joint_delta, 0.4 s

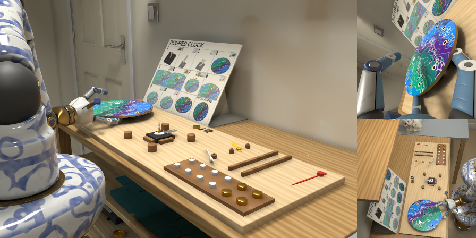R joints -78 54 -12 123 -134 78 4, 427 427 68, 91 41 -5, -5 -2 -100, 107, tips 0 -46 150, 61 35 146, -60 35 147. Torso joints 490. Base. Camera -56 -648 355, 57 77 -28, 80 -59 -1

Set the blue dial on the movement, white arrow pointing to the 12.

R500499500500500499499469t500550476i499499500m499499499 B500500500
